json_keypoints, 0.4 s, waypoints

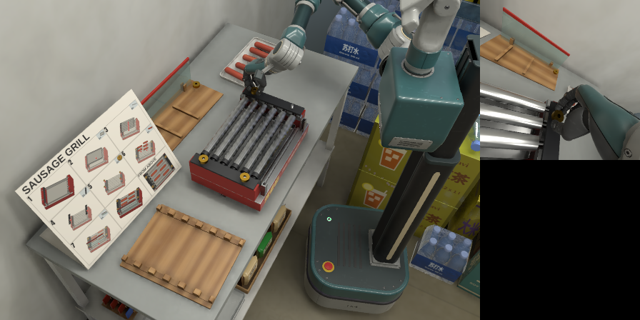R 475 -160 129, 0 1 -100, 81 -59 -1, 19, tips 16 31 124, 21 65 125, 4 65 125, -13 61 121, -28 62 109. Base. Camera 382 954 1196, 8 -61 -79, -99 -13 1
{"arm": {"points": [474.6, -161.3, 249.3, 459.0, -148.9, 129.4, 490.2, -171.6, 129.3], "thumb": [15.7, 31.0, 123.9], "index": [20.7, 64.5, 125.0], "middle": [3.7, 64.7, 124.6], "ring": [-12.9, 61.0, 121.3], "little": [-27.6, 62.4, 108.9]}, "base": [0.0, 0.0, 0.000]}

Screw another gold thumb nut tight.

{"arm": {"points": [475.2, -160.3, 250.5, 476.2, -148.9, 130.5, 475.3, -172.4, 130.5], "thumb": [17.8, 56.9, 113.8], "index": [19.9, 50.0, 119.9], "middle": [4.2, 56.8, 121.6], "ring": [-13.0, 60.9, 121.3], "little": [-27.5, 62.3, 108.9]}, "base": [0.0, -0.1, -0.001]}
